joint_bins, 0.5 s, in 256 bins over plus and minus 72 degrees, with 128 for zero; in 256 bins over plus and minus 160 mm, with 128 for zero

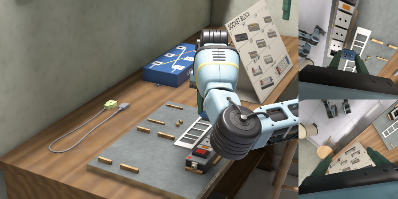R joints 163 -3 -74 65 -60 115 -100, 428 61 324, 0 0 -100, 0 100 0, 110. L joints -35 88 97 123 103 -111 -24, 366 456 107, 1 1 -100, 84 55 2, 41. Torso joints 232. Base. Camera -617 1253 733, 77 -47 -42, -52 -85 0

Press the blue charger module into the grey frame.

128 128 128 128 128 128 128 255 130 129 125 144 133 133 138 67 128 128 128 128
